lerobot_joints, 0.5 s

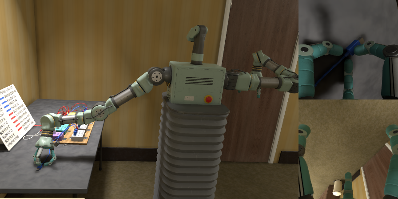R joints 98 100 -69 128 -133 149 151, 232 -474 367, 0 0 -100, 100 0 0, 142, tips 0 -82 147, 71 41 147, -71 41 147. L joints -6 50 91 33 1 -95 -63, -120 801 7, -54 6 -84, -84 8 54, 24, tips 0 20 133, 17 -9 132, -18 -10 132. Torso joints 407. Base. Camera -1267 388 719, 96 -11 -27, -9 -99 7
{"right_j1.pos": 97.6, "right_j2.pos": 100.4, "right_j3.pos": -69.1, "right_j4.pos": 128.5, "right_j5.pos": -133.1, "right_j6.pos": 148.6, "right_j7.pos": 150.7, "right_grip.pos": 100, "right_thumb_x.pos": 0.0, "right_thumb_y.pos": -81.8, "right_thumb_z.pos": 146.7, "right_index_x.pos": 70.7, "right_index_y.pos": 40.8, "right_index_z.pos": 146.7, "right_middle_x.pos": -70.7, "right_middle_y.pos": 40.8, "right_middle_z.pos": 146.7, "left_j1.pos": -6.5, "left_j2.pos": 49.7, "left_j3.pos": 91.3, "left_j4.pos": 33.1, "left_j5.pos": 1.4, "left_j6.pos": -95.3, "left_j7.pos": -63.5, "left_grip.pos": 17, "left_thumb_x.pos": 0.0, "left_thumb_y.pos": 20.1, "left_thumb_z.pos": 132.6, "left_index_x.pos": 17.2, "left_index_y.pos": -9.1, "left_index_z.pos": 132.1, "left_middle_x.pos": -17.8, "left_middle_y.pos": -9.7, "left_middle_z.pos": 132.2, "t1.pos": 407.4, "forward.pos": 0.0, "left.pos": 0.0, "turn_left.pos": 0.0}

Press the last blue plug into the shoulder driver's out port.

{"right_j1.pos": 97.6, "right_j2.pos": 100.4, "right_j3.pos": -69.0, "right_j4.pos": 128.5, "right_j5.pos": -133.1, "right_j6.pos": 148.7, "right_j7.pos": 150.7, "right_grip.pos": 100, "right_thumb_x.pos": 0.0, "right_thumb_y.pos": -81.8, "right_thumb_z.pos": 146.7, "right_index_x.pos": 70.7, "right_index_y.pos": 40.8, "right_index_z.pos": 146.8, "right_middle_x.pos": -70.7, "right_middle_y.pos": 40.8, "right_middle_z.pos": 146.8, "left_j1.pos": -6.6, "left_j2.pos": 50.0, "left_j3.pos": 91.0, "left_j4.pos": 31.9, "left_j5.pos": 1.3, "left_j6.pos": -94.3, "left_j7.pos": -63.3, "left_grip.pos": 9, "left_thumb_x.pos": 0.0, "left_thumb_y.pos": 15.1, "left_thumb_z.pos": 132.6, "left_index_x.pos": 12.3, "left_index_y.pos": -7.5, "left_index_z.pos": 132.3, "left_middle_x.pos": -12.6, "left_middle_y.pos": -6.9, "left_middle_z.pos": 132.5, "t1.pos": 407.3, "forward.pos": 0.0, "left.pos": -0.2, "turn_left.pos": 0.0}
